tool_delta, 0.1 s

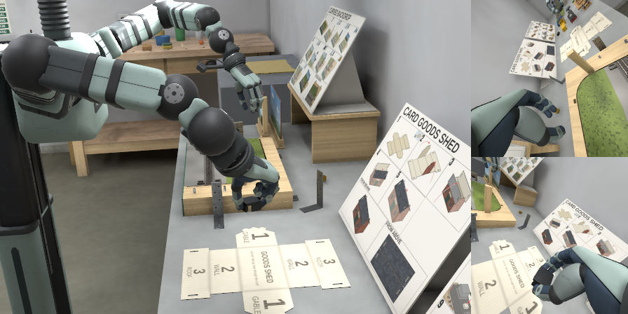R 8 400 847, -14 95 27, 88 0 47, 26, tips 13 17 105, 19 55 105, 5 55 105, -9 37 47. L 19 390 1425, 10 99 6, -63 2 78, 25, tips 13 -20 104, 20 -58 105, 5 -58 105, -8 -34 56. Base. Camera 590, -2 35 94, 100 5 0

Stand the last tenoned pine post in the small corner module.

R500500500500500500485t501509499i499495499m500496499r500500500 L465529504498502483501t500501500i500500500m500499500r500500500 B500500500
